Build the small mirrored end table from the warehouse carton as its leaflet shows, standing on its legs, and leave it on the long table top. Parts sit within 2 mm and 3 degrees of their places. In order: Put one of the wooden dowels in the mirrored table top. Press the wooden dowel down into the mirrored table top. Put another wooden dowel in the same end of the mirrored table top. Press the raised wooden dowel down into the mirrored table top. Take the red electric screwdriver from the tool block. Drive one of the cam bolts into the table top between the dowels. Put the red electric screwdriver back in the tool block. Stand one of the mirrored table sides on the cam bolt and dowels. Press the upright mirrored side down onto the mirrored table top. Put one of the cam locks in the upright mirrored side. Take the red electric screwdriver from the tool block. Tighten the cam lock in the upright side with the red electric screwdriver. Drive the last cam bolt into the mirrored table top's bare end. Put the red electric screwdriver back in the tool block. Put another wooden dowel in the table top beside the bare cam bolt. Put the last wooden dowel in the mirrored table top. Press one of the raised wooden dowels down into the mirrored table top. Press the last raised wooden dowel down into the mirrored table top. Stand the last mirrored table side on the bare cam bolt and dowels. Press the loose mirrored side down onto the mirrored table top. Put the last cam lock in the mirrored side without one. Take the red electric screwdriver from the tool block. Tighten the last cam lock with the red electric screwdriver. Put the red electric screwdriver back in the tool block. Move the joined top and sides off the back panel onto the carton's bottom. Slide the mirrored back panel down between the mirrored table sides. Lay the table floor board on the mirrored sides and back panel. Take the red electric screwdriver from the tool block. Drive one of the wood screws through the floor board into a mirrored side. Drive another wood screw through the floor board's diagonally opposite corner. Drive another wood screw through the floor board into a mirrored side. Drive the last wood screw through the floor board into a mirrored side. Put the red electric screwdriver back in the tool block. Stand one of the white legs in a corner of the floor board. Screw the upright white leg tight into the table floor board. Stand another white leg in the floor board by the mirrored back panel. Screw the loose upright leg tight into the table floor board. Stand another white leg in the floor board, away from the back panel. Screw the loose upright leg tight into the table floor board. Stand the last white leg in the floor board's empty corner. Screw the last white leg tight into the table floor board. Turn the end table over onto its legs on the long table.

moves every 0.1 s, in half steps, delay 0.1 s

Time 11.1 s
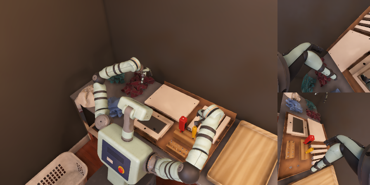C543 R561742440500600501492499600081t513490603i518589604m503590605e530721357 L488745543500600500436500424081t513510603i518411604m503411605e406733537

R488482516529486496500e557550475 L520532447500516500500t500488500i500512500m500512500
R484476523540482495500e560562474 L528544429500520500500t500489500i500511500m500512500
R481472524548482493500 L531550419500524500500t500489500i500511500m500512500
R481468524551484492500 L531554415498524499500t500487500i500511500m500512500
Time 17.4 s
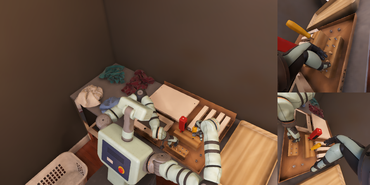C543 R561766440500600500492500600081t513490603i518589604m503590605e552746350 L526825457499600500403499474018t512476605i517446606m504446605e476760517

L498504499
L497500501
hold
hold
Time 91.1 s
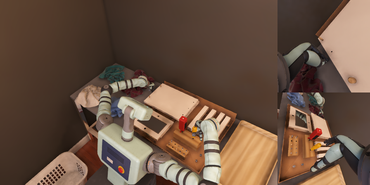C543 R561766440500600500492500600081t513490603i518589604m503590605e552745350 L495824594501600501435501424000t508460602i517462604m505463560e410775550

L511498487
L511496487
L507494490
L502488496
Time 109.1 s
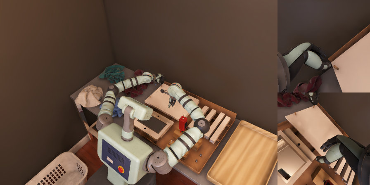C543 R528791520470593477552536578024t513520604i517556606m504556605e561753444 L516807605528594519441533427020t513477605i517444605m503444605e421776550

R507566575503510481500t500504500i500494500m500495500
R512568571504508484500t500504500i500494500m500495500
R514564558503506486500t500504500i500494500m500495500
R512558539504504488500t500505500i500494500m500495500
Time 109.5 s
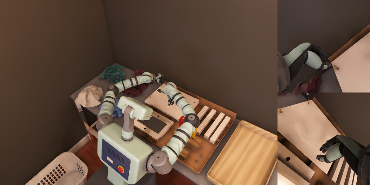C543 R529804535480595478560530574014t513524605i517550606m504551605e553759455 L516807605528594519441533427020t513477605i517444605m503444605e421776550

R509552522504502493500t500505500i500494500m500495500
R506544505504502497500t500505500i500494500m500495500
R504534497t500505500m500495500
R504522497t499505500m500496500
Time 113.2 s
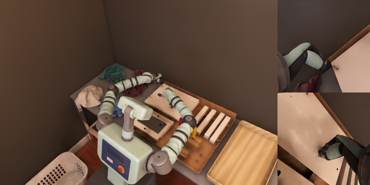C543 R531817539483597480562526574000t512533604i518540605m504541605e550767459 L516807605528594519441533427000t521460569i514456606m505463567e421776550

Re494488504 Lt499501499i500502499
R499498497e487466503 Li500501500m500500499
Re483456503 Li500503499
Re480456504 Li500501500
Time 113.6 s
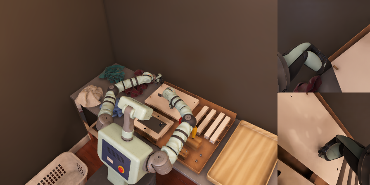C543 R531818539483597480562526574000t511533604i518540605m504541605e549763459 L516807605528594519441533427000t518462567i514459605m506464563e421776550

Re479464505
hold
hold
hold
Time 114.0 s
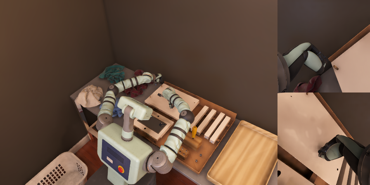C543 R531817539483597481562526574000t511533604i518540605m504541605e545755459 L516807605528594519441533427000t518463567i514460605m505464563e421776550

hold
R500500496 L499504497
R500506496 L499512497
R499510497 L500520496
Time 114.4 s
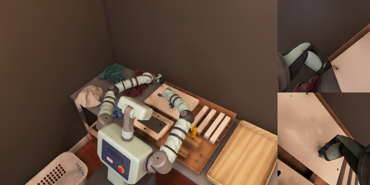C543 R531818539483597480562526574000t511533604i518540605m504541605e546755459 L516809605528594519441533427000t518463567i514460605m505464563e421777550

R499510497 L500522496
R500508496 L500520496
R500506496 L500514496
R500504496 L500506496
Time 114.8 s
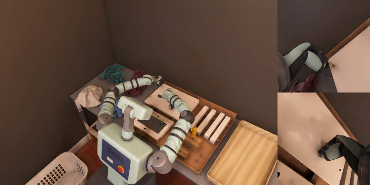C543 R531821539483597480562526574000t511533604i518540605m504541605e546756459 L517813605528594519441533427000t518463567i514460605m505464563e421779550

L499500497
R499502497i500502500
hold
Rt501504499
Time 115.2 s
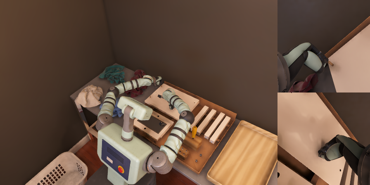C543 R531821539483597481562525574000t511533604i518539604m504540604e546757460 L516814605528594519441533427000t518463567i514460605m505464563e421780550

hold
Rt501504499
hold
hold
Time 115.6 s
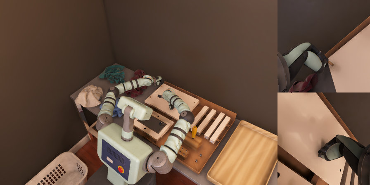C543 R531821540483597481562525574000t511532604i518539604m504540604e546757460 L516814605528594519441533427000t518463567i514460605m505464563e421780550

hold
hold
Rt501504499
hold
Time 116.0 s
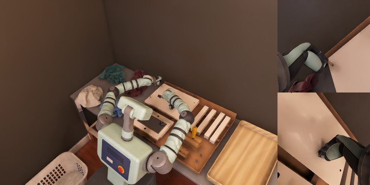C543 R531821540483597481562525574000t511532604i518539604m504540604e546757460 L516814605528594519441533427000t518463567i514460605m505464563e421780550

L499498497
L499500497
L501502498
Ri501503500 L501502498
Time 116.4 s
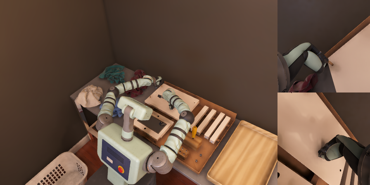C543 R531821540483597481562525574000t511532604i518539604m504540604e546757460 L516815605528594519441533427000t518463567i514460605m505464563e421780550

L499502497
Rt500503498 L500502496
Rt500503499 L500502496
L499504497
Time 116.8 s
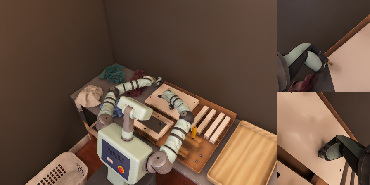C543 R531821539483597481562525574000t511532604i518539604m504540604e546757460 L516816605528594519441533427000t518463567i514460605m505464563e422781550

L499506497
L501506498
L501508498i500499500
L501510498
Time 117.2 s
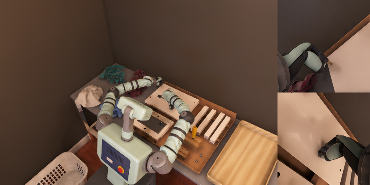C543 R531821539483597481562525574000t511532604i518539604m504540605e546757460 L516816605529594520441533427000t518463567i514460605m505464563e422781550

Li500499500
hold
hold
hold
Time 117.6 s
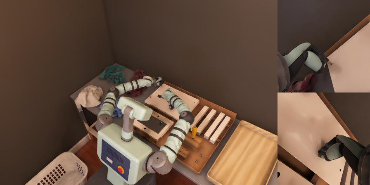C543 R531821539483597481562525574000t511532604i518539604m504540605e546757460 L516816605529594520441533427000t518463567i515461604m505464563e422781550

hold
Rt501504499
Li499497501
hold
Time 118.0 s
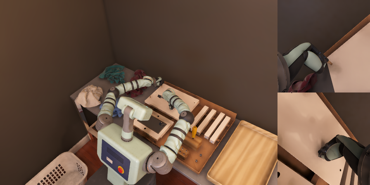C543 R531821539483597481562525574000t511532604i518539604m504540605e546757460 L516816605529594520441533427000t518463567i515461604m505464563e422781550

hold
hold
hold
hold
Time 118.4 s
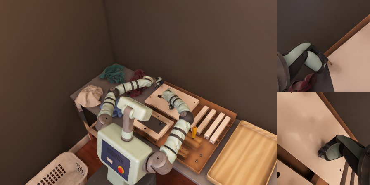C543 R531821539483597481562525574000t511533604i518539604m504540605e546757460 L516816605529594520441533427000t518463567i514459605m505464563e422781550

hold
hold
hold
Li500501500
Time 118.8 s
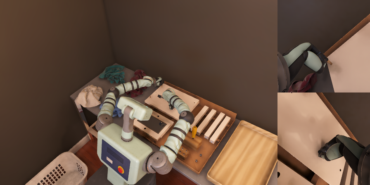C543 R531821539483597481562525574000t511533604i518539604m504540605e546757460 L516816605529594520441533427000t518463567i514458605m505464563e422781550

hold
hold
hold
Li500501499
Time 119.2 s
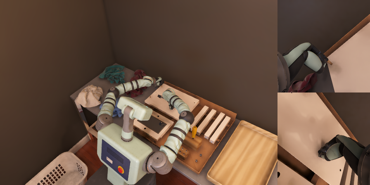C543 R531821539483597481562525574000t511533604i518539604m504540605e546757460 L516816605529594520441533427000t518463567i514459605m505464563e422781550

hold
Li500502499
Li500501500
L499510497i500501500
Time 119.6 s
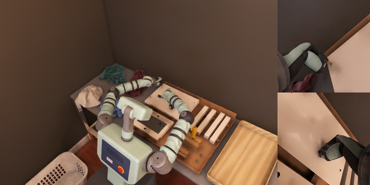C543 R531821539483597481562525574000t511533604i518539604m504540605e546757460 L516816605529594520441533427000t518463567i515460604m505464563e422781550

hold
L501514498
L501516498
L501516498
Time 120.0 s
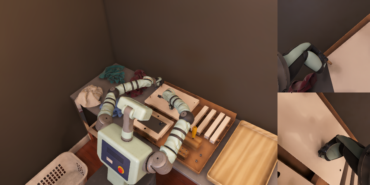C543 R531821539483597481562525574000t511533604i518539604m504540605e546757460 L516817605529594520441534427000t518463567i514460604m505464563e422782550

L501518498
L501520498
L500520500i500501500
Ri500502500 L500522500
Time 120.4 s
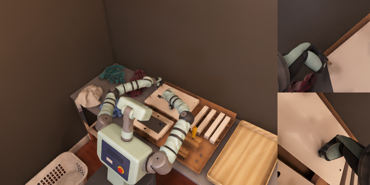C543 R531821539483597481562525574000t511533604i519540605m504541605e546757460 L516817605529594520441534427000t518463567i514460604m505464563e422782550

Li500502500
L500522500i500501500
hold
hold
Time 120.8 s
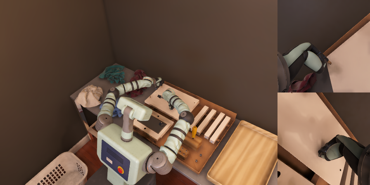C543 R531821539483597481562525574000t511533604i518539604m504541605e546757460 L516817605529594520441534427000t518463567i515460604m505464563e422782550

hold
Li500499500
hold
hold
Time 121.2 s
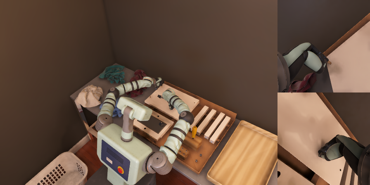C543 R531821539483597481562525574000t511533604i518539604m504540605e546757460 L516817605529594520441534427000t518463567i515461604m505464563e422782550

Rt500503499 Li500499500
hold
hold
hold
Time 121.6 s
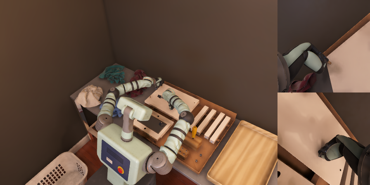C543 R531821539483597481562525574000t511533604i518539604m504540605e546757460 L516817605529594520441534427000t518463567i515461604m505464563e422782550

hold
hold
hold
hold
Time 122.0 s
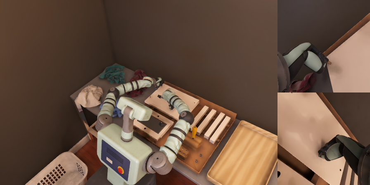C543 R531821539483597481562525574000t511533604i518539604m504540605e546757460 L516817605529594520441534427000t518463567i515461604m505464563e422782550

hold
hold
hold
Li499499500
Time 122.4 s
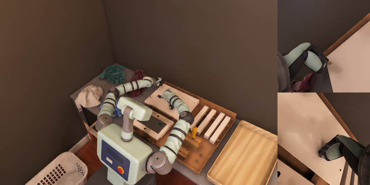C543 R531821539483597481562525574000t511533604i518539604m504540605e546757460 L516817605529594520441534427000t518463567i515461604m505464563e422782550

hold
hold
Li499498500
hold
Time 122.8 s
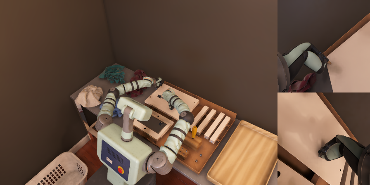C543 R531821539483597481562525574000t511533604i518539604m504540605e546757460 L516817605529594520441534427000t518463567i515461604m505464563e422782550

hold
hold
hold
Li499498500
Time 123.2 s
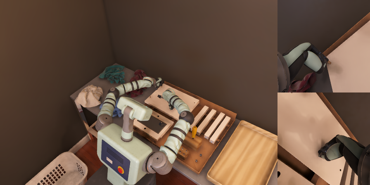C543 R531821539483597481562525574000t511533604i518539604m504540605e546757460 L516818605529594520441534427000t518463567i515461604m505464563e422782550

hold
Li499497500
hold
hold
